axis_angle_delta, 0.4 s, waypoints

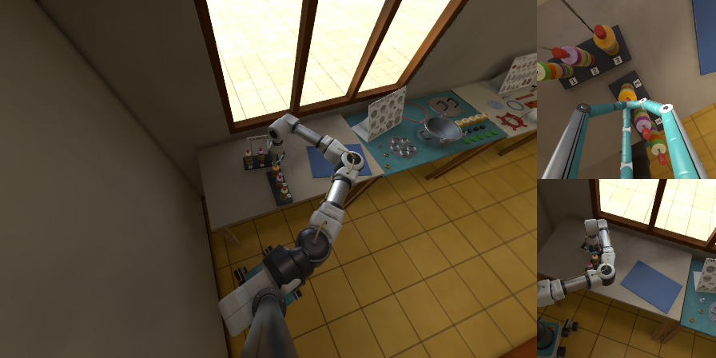R 521 -420 165, 1 0 -100, -98 -22 -1, 0, tips 0 -4 199, 4 3 199, -4 3 199. Base. Camera 29 -42 1093, 40 -26 -88, -55 -83 0

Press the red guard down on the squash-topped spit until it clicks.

position: -0.1 -0.2 -0.2; rotation: 0.00 1.00 0.04 0.7; gripper: 2.5; thumb: 0.0 -1.4 0.1; index: 1.3 0.8 0.1; middle: -1.3 0.7 0.1
base: 0.0 0.0 0.0
